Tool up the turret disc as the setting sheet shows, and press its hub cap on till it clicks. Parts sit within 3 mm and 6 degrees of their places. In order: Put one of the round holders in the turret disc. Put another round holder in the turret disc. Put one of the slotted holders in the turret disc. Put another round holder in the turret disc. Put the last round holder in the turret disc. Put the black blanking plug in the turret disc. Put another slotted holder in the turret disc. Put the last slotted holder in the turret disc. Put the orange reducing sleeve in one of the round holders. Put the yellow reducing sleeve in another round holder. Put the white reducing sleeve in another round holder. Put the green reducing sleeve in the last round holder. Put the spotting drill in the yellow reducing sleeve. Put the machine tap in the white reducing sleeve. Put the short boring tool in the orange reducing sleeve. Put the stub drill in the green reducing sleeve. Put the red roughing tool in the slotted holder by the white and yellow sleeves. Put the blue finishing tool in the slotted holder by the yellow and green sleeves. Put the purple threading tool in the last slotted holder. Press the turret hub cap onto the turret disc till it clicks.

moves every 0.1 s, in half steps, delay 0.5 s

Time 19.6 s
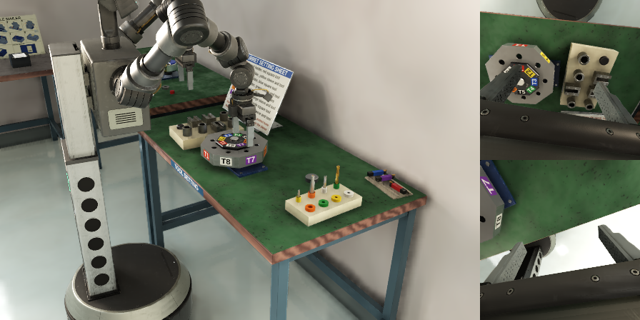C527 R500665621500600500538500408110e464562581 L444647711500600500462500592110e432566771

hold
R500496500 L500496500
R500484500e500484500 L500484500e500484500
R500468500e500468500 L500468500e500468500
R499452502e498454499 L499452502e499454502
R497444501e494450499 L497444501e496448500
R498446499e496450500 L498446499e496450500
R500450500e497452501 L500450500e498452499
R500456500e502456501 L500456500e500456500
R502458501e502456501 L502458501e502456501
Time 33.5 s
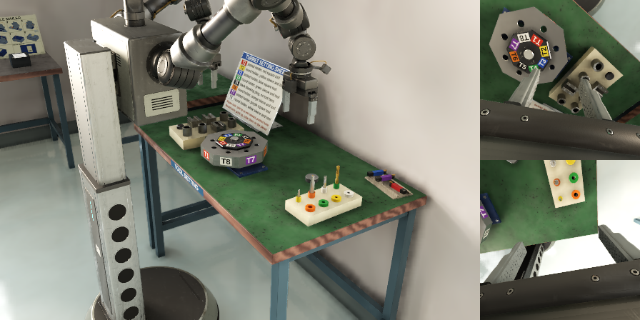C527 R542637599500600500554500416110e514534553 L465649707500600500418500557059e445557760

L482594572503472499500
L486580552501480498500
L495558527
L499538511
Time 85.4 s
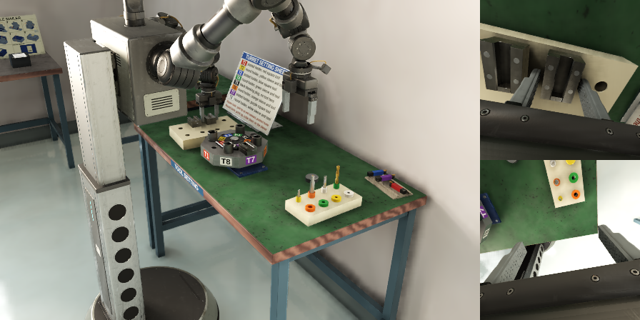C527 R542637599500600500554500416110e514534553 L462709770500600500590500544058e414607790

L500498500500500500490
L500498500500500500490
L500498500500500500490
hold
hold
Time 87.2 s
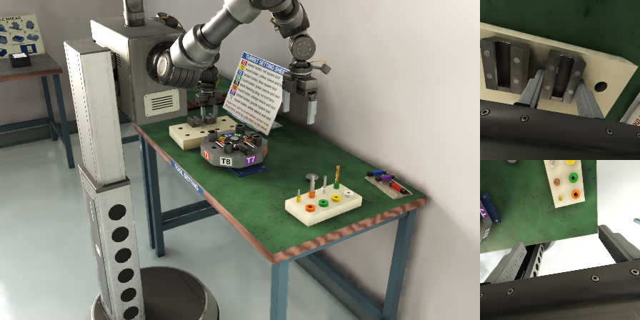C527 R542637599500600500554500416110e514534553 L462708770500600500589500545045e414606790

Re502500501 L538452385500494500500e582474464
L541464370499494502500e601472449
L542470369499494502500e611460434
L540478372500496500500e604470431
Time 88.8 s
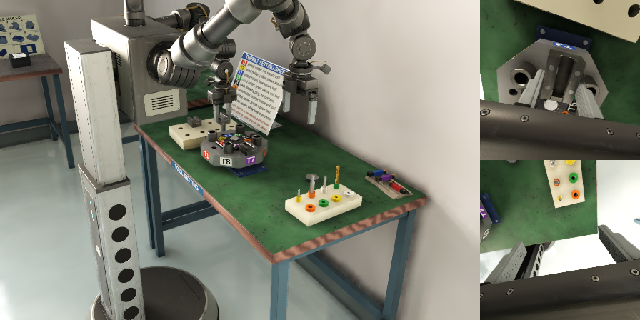C527 R543637599500600500554500416110e514534553 L479688719500600500586500551045e452593766

hold
hold
L500498500
hold
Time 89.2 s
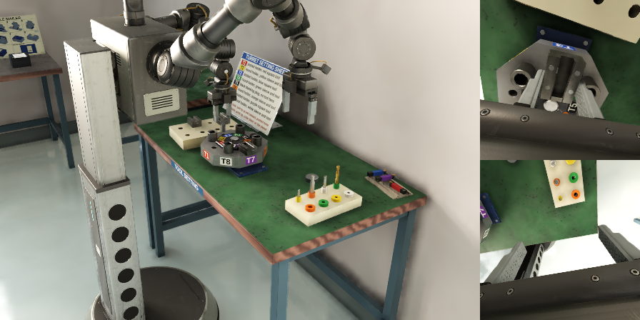C527 R542637599500600500554500416110e514534553 L479688718500600500586500551045e452593766

hold
hold
L500506500
L500514500500498500500
L500520500
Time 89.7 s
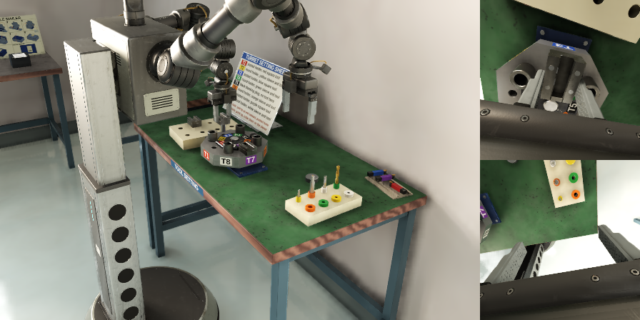C527 R542637599500600500554500416110e514534553 L479688719500600500586500551045e452593766

L500518500
L500524500
L500530500
L500536500
L500534500
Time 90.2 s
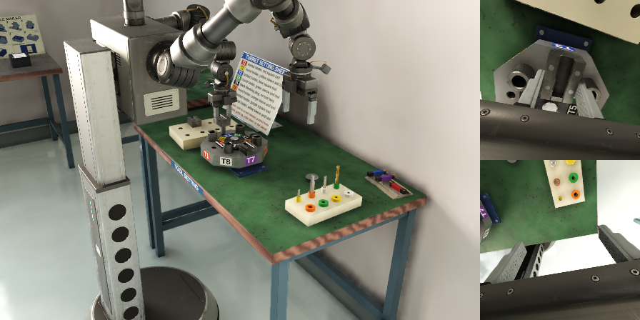C527 R542637599500600500554500416110e514534553 L480691719500600500586500552045e453595766

L500524500
L500512500
L500504500
hold
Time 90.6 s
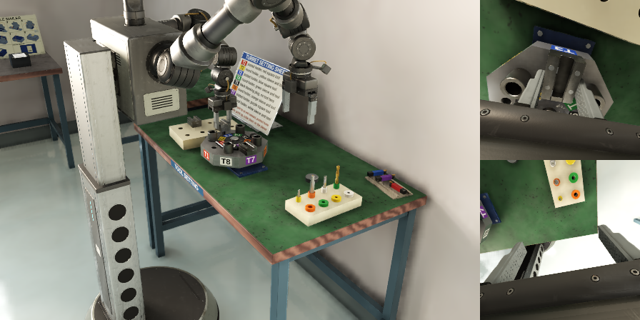C527 R542637599500600500554500416110e514534553 L480696719500600500586500552045e453599766

hold
hold
L499502502500500500513
hold
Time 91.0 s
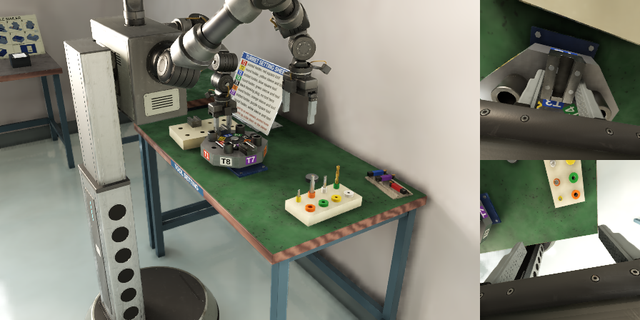C527 R542637599500600500554500416110e514534553 L480701719500600500586500552045e453604765

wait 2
L500500500
hold
L498490499
L498474499
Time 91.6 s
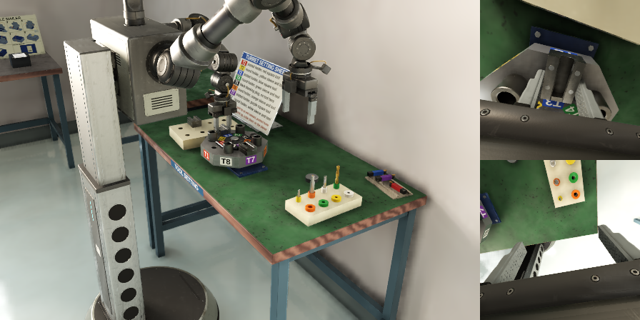C527 R542637599500600500554500416110e514534553 L479701719500600500586500552049e453604765

L494460506500512500500e496460507
L486454518500532500500
L477458531500554500507
L470468540500570500500
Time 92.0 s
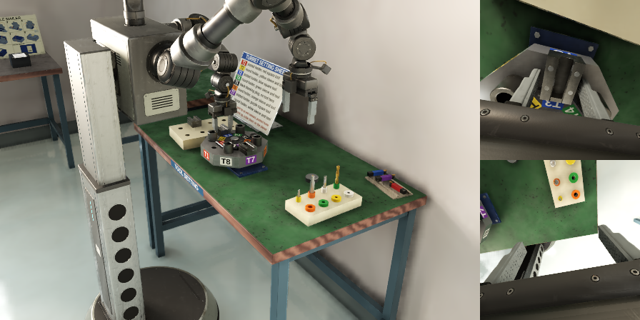C527 R542637599500600500554500416110e514534553 L480701719500600500586500552058e453604765

L466480543500578500500
L469488542500580500500
L471492539500580500500e465478527
L471496537500582500500e467480523
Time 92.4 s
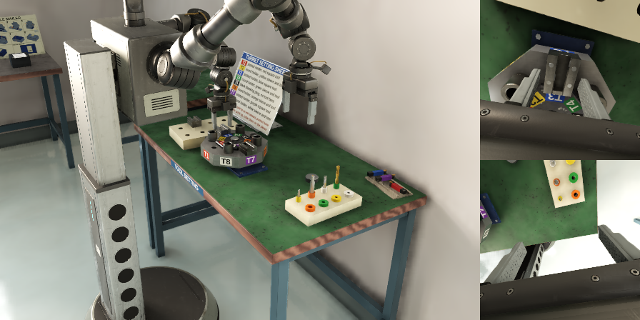C527 R543638599500600500554500416110e514534553 L478695720500600500590500544058e452598767

L473496533500582500500e468486522
L475498534500582500500
L476498533500580500500
L474500532500580500500
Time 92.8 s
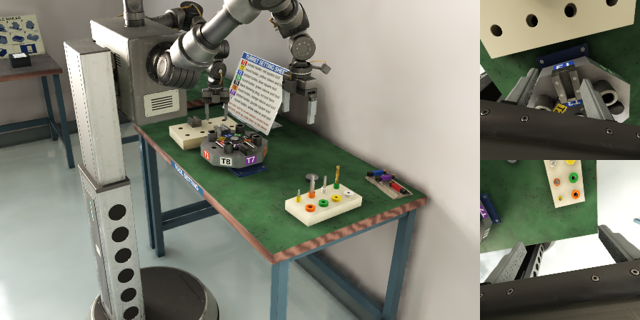C527 R542637599500600500554500416110e514534553 L472690728501600500600499494065e444592774

L474500532502582501500
L477498531500582500500
L477498531500582500500
L476498533500582500500e463490519
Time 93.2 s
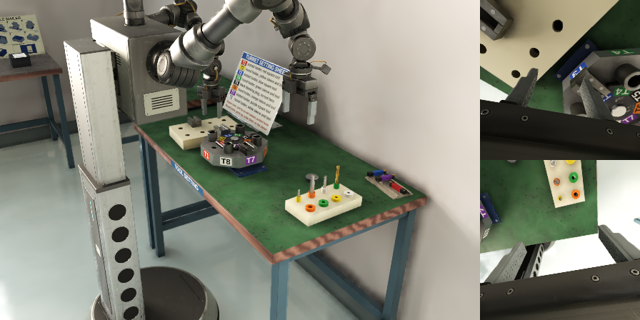C527 R542637599500600500554500416110e514534553 L467689735500600500581499442065e437589779

L473500533501582498500e465488515
L473500533501582498500
L472500535500582500500
L471502539500582500500
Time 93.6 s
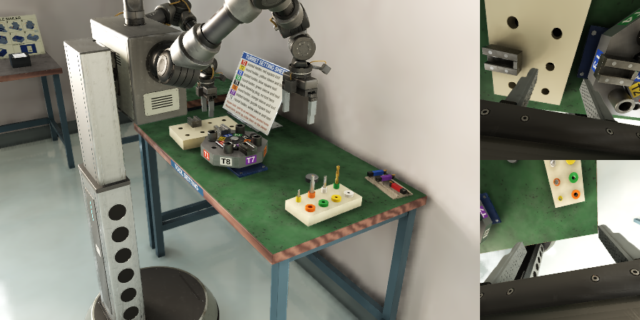C527 R542637599500600500554500416110e514534553 L462689741500600500538500408065e430588783

L470504540500582500500e446518521
L468506544500582500500
L467512546500576500500
L467520546501572498500
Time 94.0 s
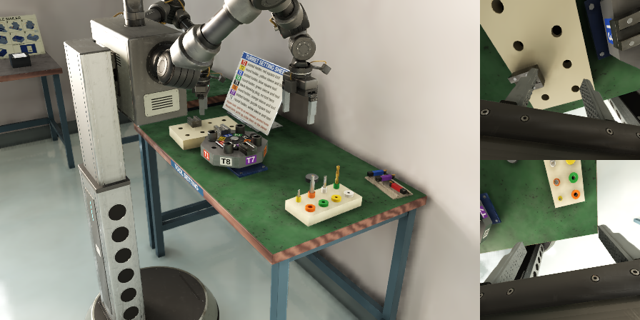C527 R542637599500600500554500416110e514534553 L457689748500600500483500401065e423587786

L472528535503554499500e457528513
L483530518502528501500e478536507
L494524508e492532503
Le500514500
